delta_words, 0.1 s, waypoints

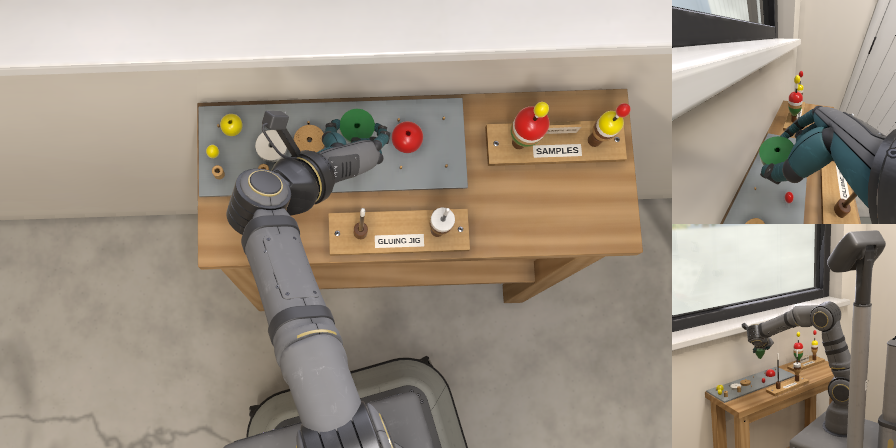R 22 1161 352, 6 73 69, 100 0 -8, 27, tips 13 10 105, 12 64 105, 5 37 54. Camera 1318, -1 98 19, 100 1 0

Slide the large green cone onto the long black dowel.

R right 4 up 54 near 78 cw 6 close 14t500508499i501493499m500500500
